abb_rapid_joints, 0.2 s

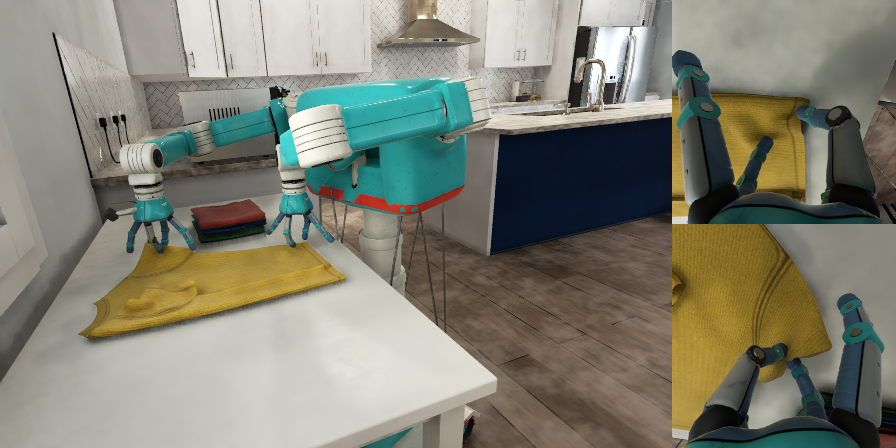R joints 71 44 -64 81 -101 89 1, 538 -217 52, 0 -1 -100, -67 -75 0, 0, tips 0 -3 123, 75 0 122, 0 9 122, -75 0 121. L joints 92 7 -89 107 -99 77 -39, 242 -65 24, 1 1 -100, -93 -38 -1, 41, tips 0 27 123, 95 0 110, 0 -27 123, -95 0 110. Torso joints 384. Base. Camera 767 710 374, -61 -72 -32, -75 66 -6
T_ROB_R: MoveAbsJ [71.4,44.0,-64.3,80.7,-100.6,88.9,1.1], vmax, fine, tool0;
T_ROB_R: g_MoveTo 0.0;
T_ROB_R: Set_thumb [0.0,-3.5,123.0];
T_ROB_R: Set_index [75.0,0.0,121.6];
T_ROB_R: Set_middle [0.0,9.4,122.2];
T_ROB_R: Set_ring [-75.4,0.0,121.5];
T_ROB_L: MoveAbsJ [91.7,6.6,-88.6,106.9,-98.8,77.3,-38.6], vmax, fine, tool0;
T_ROB_L: g_MoveTo 41.5;
T_ROB_L: Set_thumb [0.0,27.5,123.2];
T_ROB_L: Set_index [94.8,0.0,109.8];
T_ROB_L: Set_middle [0.0,-27.4,122.8];
T_ROB_L: Set_ring [-94.6,0.0,110.0];
Set_torso [383.6];
Set_base [0.0,0.0,0.0];

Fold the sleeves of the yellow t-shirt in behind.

T_ROB_R: Set_thumb [0.0,26.7,95.5];
T_ROB_R: Set_index [75.1,0.0,121.5];
T_ROB_R: Set_middle [0.0,-29.1,83.3];
T_ROB_R: Set_ring [-75.0,0.0,121.6];
T_ROB_L: MoveAbsJ [91.4,6.5,-89.0,106.9,-99.2,77.1,-38.6], vmax, fine, tool0;
T_ROB_L: g_MoveTo 42.0;
T_ROB_L: Set_thumb [0.0,27.7,123.2];
T_ROB_L: Set_index [96.6,0.0,108.1];
T_ROB_L: Set_middle [0.0,-28.0,122.9];
T_ROB_L: Set_ring [-96.9,0.0,107.9];
